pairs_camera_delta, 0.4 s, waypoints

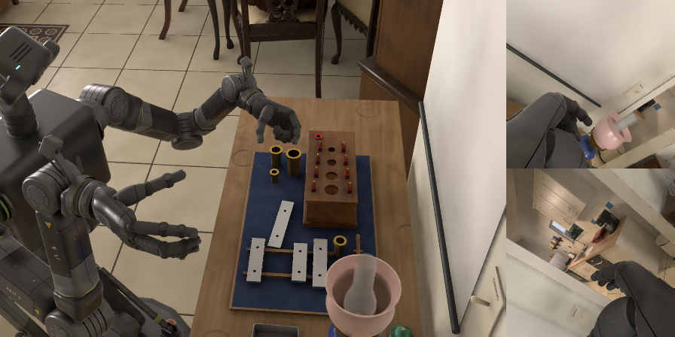R -102 53 833, 97 -20 12, 23 71 -66, 96, tips 15 -12 123, 21 106 124, 4 106 125, -13 107 122, -28 104 102. L 62 -69 1319, -3 76 -65, -100 -4 1, 44, tips 15 -3 125, 15 -82 126, 6 -43 75, -9 -41 66, -21 -39 60. Base. Camera 1233, -5 -73 -68

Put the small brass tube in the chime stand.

R: position x=+0 y=+0 z=+0 rotation rx=-0.1 ry=+0.0 rz=+0.0 | L: position x=+40 y=+56 z=+34 rotation rx=+11.8 ry=-14.4 rz=-5.7 grip=-10 thumb thumb_x=+0 thumb_y=-6 thumb_z=-1 index index_x=+0 index_y=+7 index_z=-1 middle middle_x=+0 middle_y=-1 middle_z=+0 ring ring_x=+0 ring_y=+0 ring_z=+0 little little_x=+0 little_y=+0 little_z=-1 | base forward=+0 left=+0 turn_left=+0.0
